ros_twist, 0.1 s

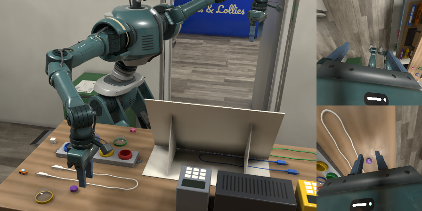R 336 -700 849, -1 0 -100, 30 -95 0, 35. L 500 290 1095, 0 0 -100, 0 -100 0, 110. Base. Camera 955 -1286 1492, -48 76 -43, 85 53 1

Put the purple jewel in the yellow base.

right_twist: {linear: {x: -0.036, y: 0.002, z: 0.021}, angular: {x: 0.00, y: 0.00, z: -0.09}}
right_gripper: {position: 0.035}
left_twist: {linear: {x: 0.000, y: 0.000, z: 0.000}, angular: {x: 0.00, y: 0.00, z: 0.00}}
left_gripper: {position: 0.110}
cmd_vel: {linear: {x: 0.000, y: 0.000}, angular: {z: 0.00}}
